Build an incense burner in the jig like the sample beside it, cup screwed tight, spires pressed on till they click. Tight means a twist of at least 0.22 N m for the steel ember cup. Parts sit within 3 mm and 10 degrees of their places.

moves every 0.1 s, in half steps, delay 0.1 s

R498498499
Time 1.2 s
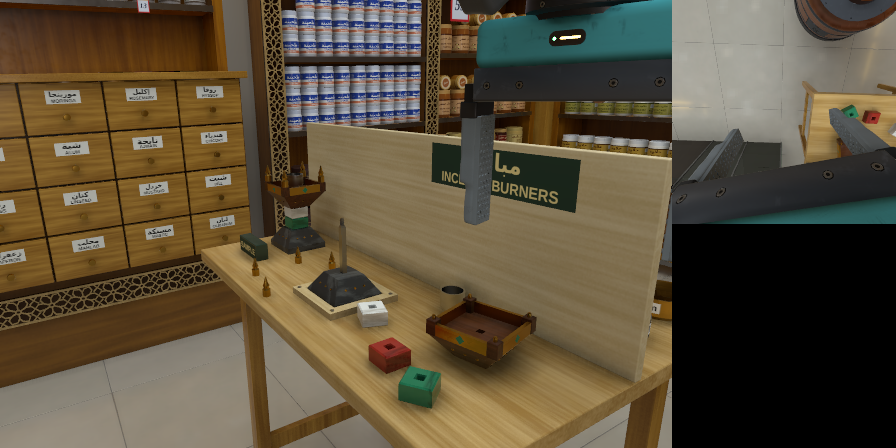C516 R534521324500600500428500570110

R496504507501500498500
R493514519503498497460
R487534542505494495460
R483558566508490492464
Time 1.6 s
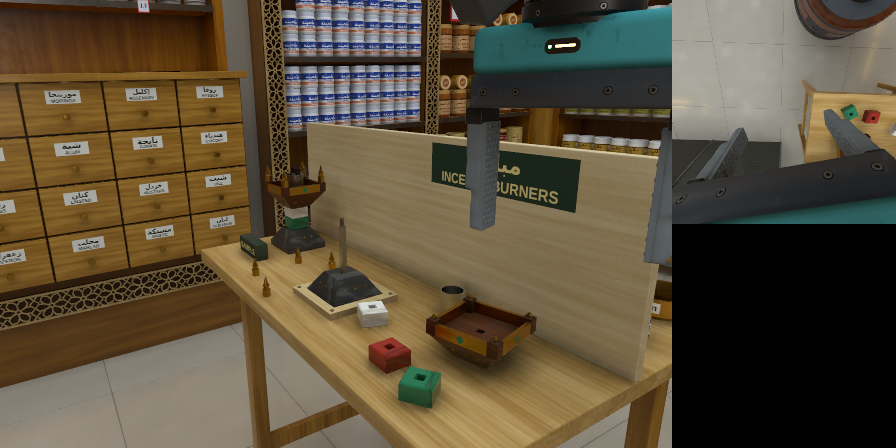C516 R534522325501600501428500569087

R479578588511488489500
R477592604516486488500
R475598611516484486500
R474602615518484486500
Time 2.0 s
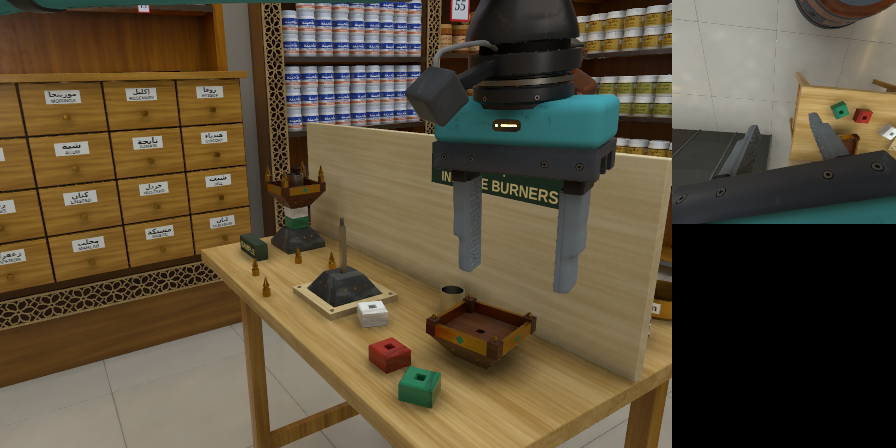C516 R531534339506600507423500564062

R474602615518484486500
R472602615518484486500
R472602615520484489500
R471604617520484489500
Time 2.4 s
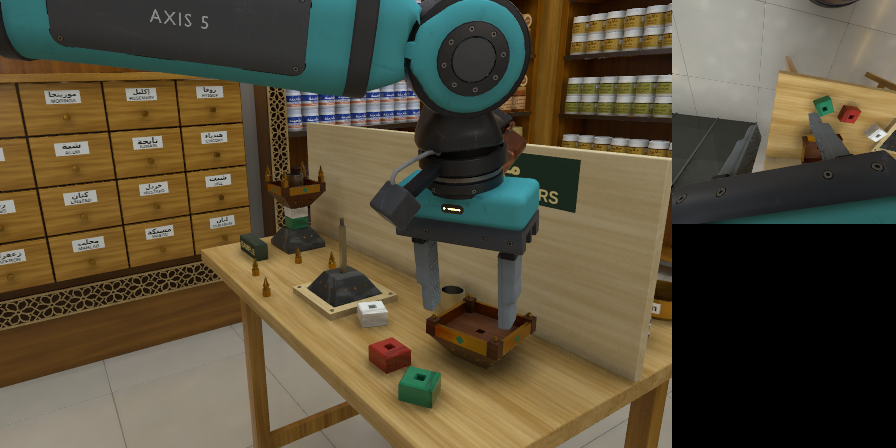C516 R528551357512598516418500557062

R474602615520484489500
R473600611520484489500
R475592601518486488500
R479582588517486490500
